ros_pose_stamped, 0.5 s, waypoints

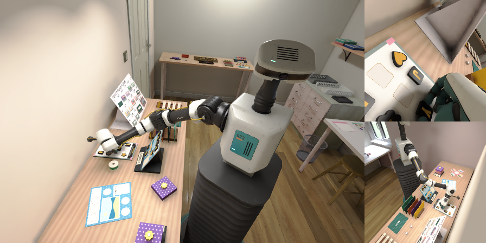R 149 -700 5, -11 17 -98, -83 -56 0, 12, tips 17 26 106, 18 63 107, 6 43 73, -10 40 66, -21 39 59. Base. Camera 642 86 888, -68 -45 -59, -60 80 9
pose: {position: {x: 0.1486, y: -0.7000, z: 0.0053}, orientation: {x: -0.878, y: 0.468, z: 0.090, w: 0.049}}
gripper: {position: 0.0120}
thumb: {thumb_x: 0.0173, thumb_y: 0.0263, thumb_z: 0.1062}
index: {index_x: 0.0177, index_y: 0.0633, index_z: 0.1072}
middle: {middle_x: 0.0063, middle_y: 0.0435, middle_z: 0.0734}
ring: {ring_x: -0.0099, ring_y: 0.0400, ring_z: 0.0658}
little: {little_x: -0.0213, little_y: 0.0391, little_z: 0.0593}
base: {forward: 0.0000, left: 0.0000, turn_left: 0.000}

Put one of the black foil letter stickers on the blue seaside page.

pose: {position: {x: 0.1492, y: -0.7000, z: 0.0209}, orientation: {x: -0.878, y: 0.468, z: 0.090, w: 0.049}}
gripper: {position: 0.0000}
thumb: {thumb_x: 0.0179, thumb_y: 0.0341, thumb_z: 0.1041}
index: {index_x: 0.0191, index_y: 0.0564, index_z: 0.1048}
middle: {middle_x: 0.0063, middle_y: 0.0435, middle_z: 0.0675}
ring: {ring_x: -0.0098, ring_y: 0.0399, ring_z: 0.0602}
little: {little_x: -0.0200, little_y: 0.0392, little_z: 0.0545}
